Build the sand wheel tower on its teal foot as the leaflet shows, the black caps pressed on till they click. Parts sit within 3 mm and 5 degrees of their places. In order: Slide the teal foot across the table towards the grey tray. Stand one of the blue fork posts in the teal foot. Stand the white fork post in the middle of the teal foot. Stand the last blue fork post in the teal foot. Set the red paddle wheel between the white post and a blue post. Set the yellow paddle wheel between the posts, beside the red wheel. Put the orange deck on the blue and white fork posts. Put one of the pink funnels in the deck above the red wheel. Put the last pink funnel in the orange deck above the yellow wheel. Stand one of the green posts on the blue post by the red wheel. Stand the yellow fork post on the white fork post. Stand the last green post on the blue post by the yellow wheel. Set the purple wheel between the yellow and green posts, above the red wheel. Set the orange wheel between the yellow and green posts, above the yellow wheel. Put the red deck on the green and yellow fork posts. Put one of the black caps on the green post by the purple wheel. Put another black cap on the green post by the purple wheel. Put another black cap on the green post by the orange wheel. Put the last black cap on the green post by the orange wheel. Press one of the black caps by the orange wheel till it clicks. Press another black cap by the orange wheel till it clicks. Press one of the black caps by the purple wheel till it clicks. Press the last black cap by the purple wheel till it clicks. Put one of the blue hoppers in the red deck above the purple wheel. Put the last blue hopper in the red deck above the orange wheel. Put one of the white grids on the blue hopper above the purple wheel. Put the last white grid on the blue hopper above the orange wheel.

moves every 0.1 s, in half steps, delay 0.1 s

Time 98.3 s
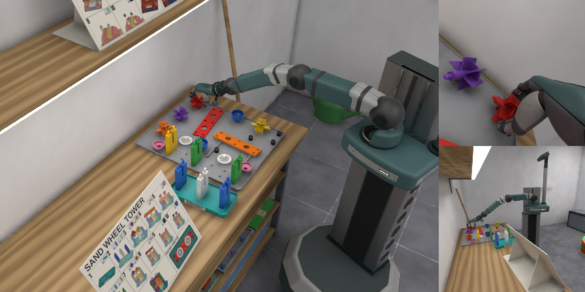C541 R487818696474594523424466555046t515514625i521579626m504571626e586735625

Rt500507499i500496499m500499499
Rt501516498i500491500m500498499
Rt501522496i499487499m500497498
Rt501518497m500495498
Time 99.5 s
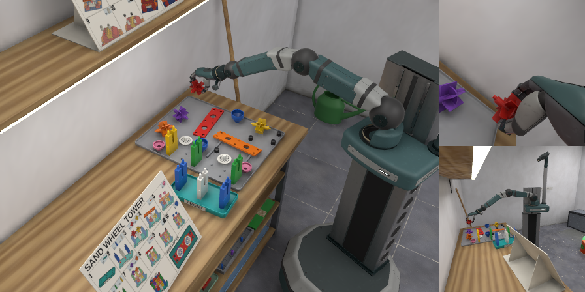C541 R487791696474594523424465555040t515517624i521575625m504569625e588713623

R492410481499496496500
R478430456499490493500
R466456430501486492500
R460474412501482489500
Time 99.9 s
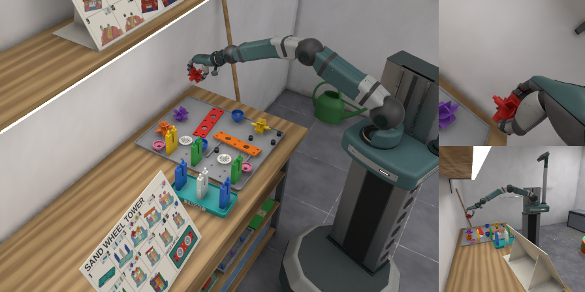C541 R483776688477595522419469549040t515517624i521575625m504569625e588703618

R459484402500480487500
R462486395502478486500
R464488391502478486500
R466488392502478486500
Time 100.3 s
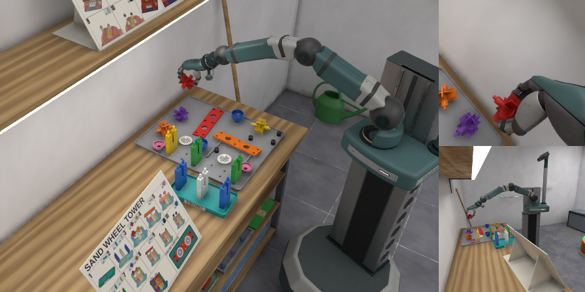C541 R475773666483597520409477535040t515517624i521575625m504569625e585699610

R468488391502478486500
R471488391502478486500
R474486388503476488500
R478486388503476488500
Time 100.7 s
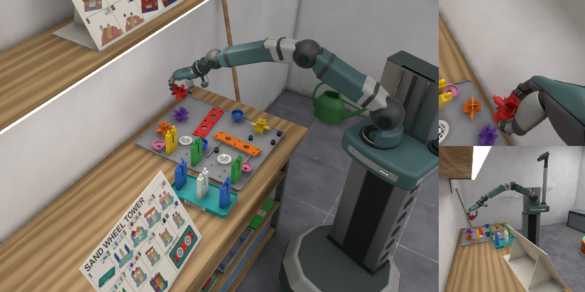C541 R470771647489598519404485521040t515517624i521575625m504569625e583697603

R483486387503476488500
R485486387503476488500m500496500
R488486387503476488500
R493486387503476488500
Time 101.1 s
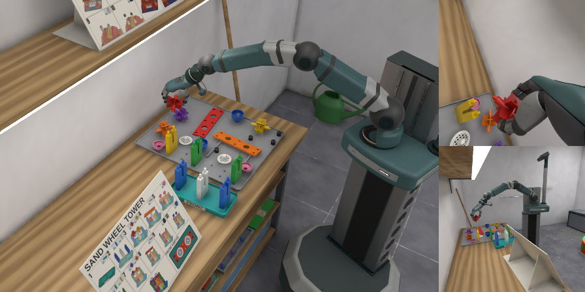C541 R467768620495598520400494501040t515517624i521575625m504569625e581694592

R495488387503476488500
R500488386505476486500
R503486386505474486500
R507486385506474488500
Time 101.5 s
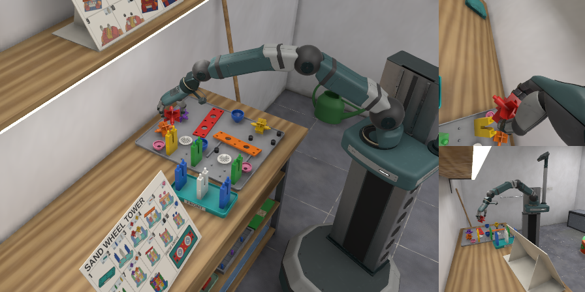C541 R467766600499597522401503485040t515517624i521575625m504569625e580693585

R511486387506474488500
R515486386506474488500
R518486387506474488500
R522486389506474488500
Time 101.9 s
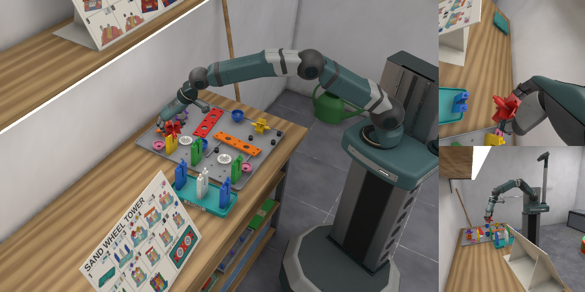C541 R469763577503596527407512466040t515517624i521575625m504569625e580691575

R525486389506474488500
R528486389506474488500
R534488390506472488500
R538486392506472488500
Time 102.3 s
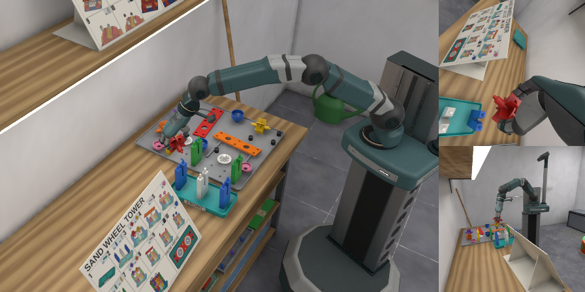C541 R476760551506594533418523447040t515517624i521575625m504569625e582690564

R540486392506472488500
R543486396507472489500
R548488396507470489500
R552486398507470489500
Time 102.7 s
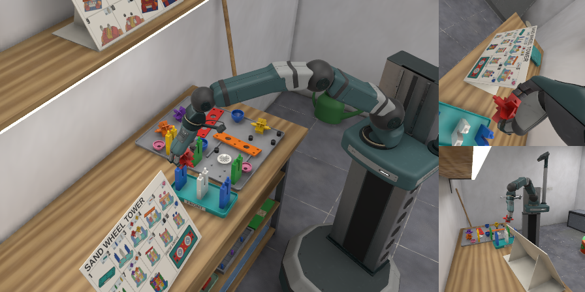C541 R484757532506592538431531434040t515517624i521575625m504569625e583689556

R554484400509472488500
R556484403509472488500
R560486405509470488500
R564486407507470489500
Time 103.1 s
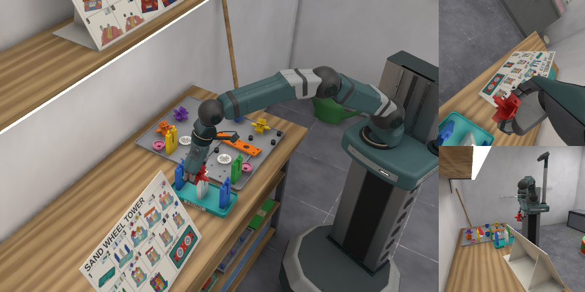C541 R495754512504590544450540423040t515517624i521575625m504569625e586689547

R570486410507470489500
R572486413508470491500
R575484414510468490500
R577484417510468490500
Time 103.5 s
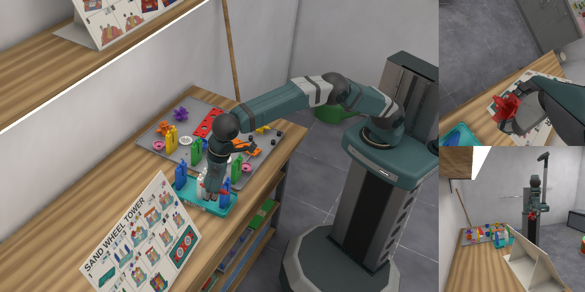C541 R510751493499587550472548417040t515517624i521575625m504569625e591688538

R580486420510468490500
R583486425510468490500
R584486429510470490500
R584486435510470490500
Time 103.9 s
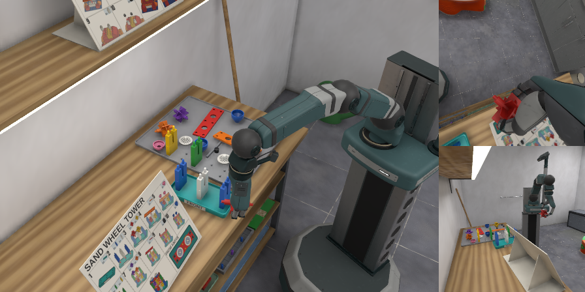C541 R527747477493583555496555416040t515517624i521575625m504569625e596689529

R572488446508474491500
R555490463506480495500
R534494479503488498500
R514498492502496499500
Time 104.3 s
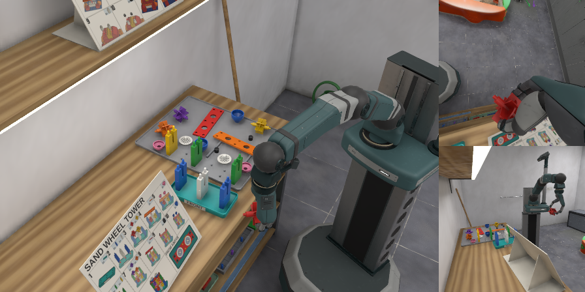C541 R540745467487581557513559420040t515517624i521575625m504569625e602689522

hold
R498500501
hold
hold
hold
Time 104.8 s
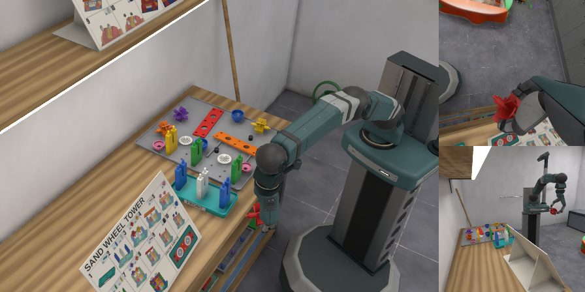C541 R541745466487581558514559420040t515517624i521575625m504569625e603689522

B500500507
B500500519
R502500499 B500500534
R503500498 B500500546
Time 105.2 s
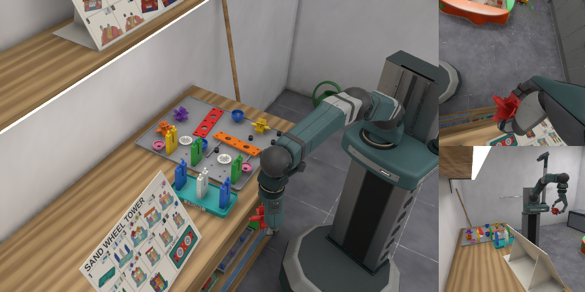C541 R545745462485581557517559421040t515517624i521575625m504569625e604689520

R503500498 B500500557
B500500565
R502498499500498500500 B500500572
B500500576
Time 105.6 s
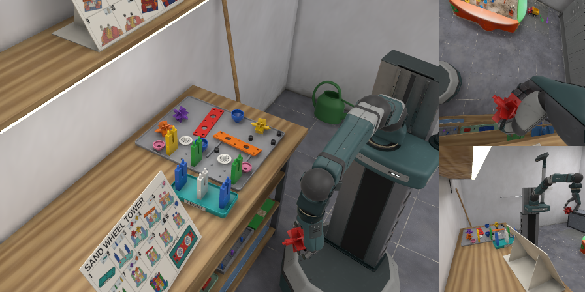C541 R568745443475581554530559425040t515517624i521575625m504569625e615689511

B500500577
B500500574
B500500570
B500500564
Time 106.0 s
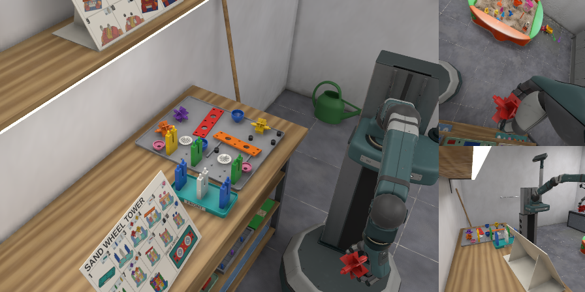C541 R602745425464581547547559434040t515517624i521575625m504569625e632689502

B500500556
B500500544
B500500531
R496500500 B500500517
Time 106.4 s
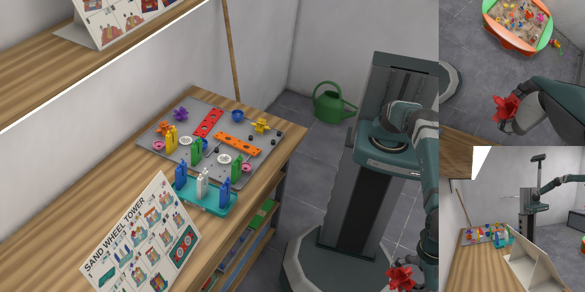C541 R627745417457581540556559442040t515517624i521575625m504569625e646689498

R494500502500502500500 B502500505
B506500497
B513500493
B520500490
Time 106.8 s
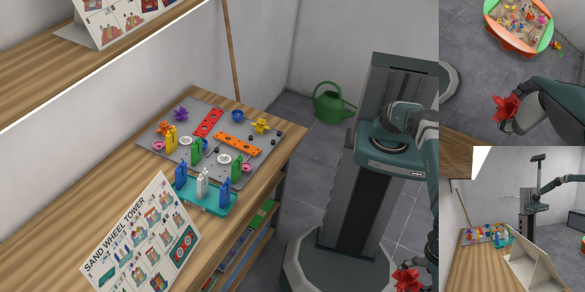C541 R628745415457581540556559442040t515517624i521575625m504569625e648689496

R500502496 B528500487
B535499484
B541499482
B546499481
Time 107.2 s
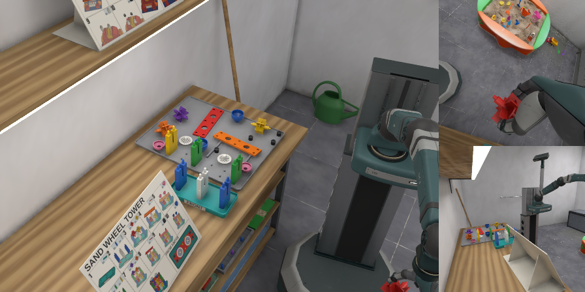C541 R617745405459581542554559440040t515517624i521575625m504569625e641689486

B552499478
R498500500 B558499475
B562498473
B566498470
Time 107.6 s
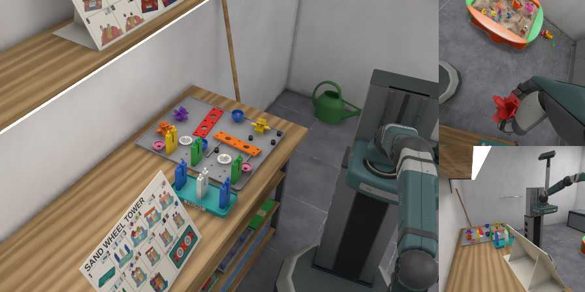C541 R598745387461581545550559436040t515517624i521575625m504569625e628689468

B569498470
B571498470
B572498468
B574498467
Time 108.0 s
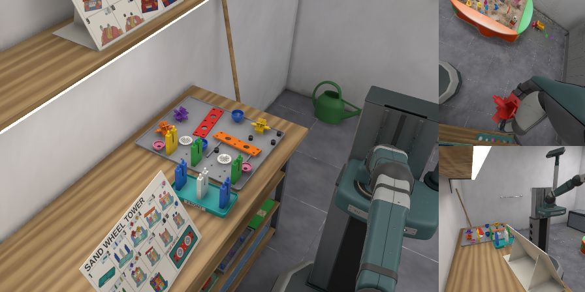C541 R567745363466581549543559431040t515517624i521575625m504569625e603689438

B574498468
B574498467
B571498468
B569498469
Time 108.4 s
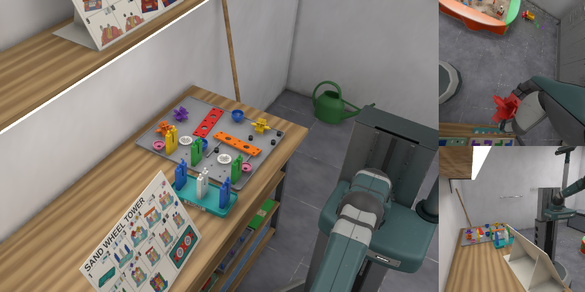C541 R540745346471581551537559428040t515517624i521575625m504569625e586689420

B567498471
B564498472
B560498474
B555498477
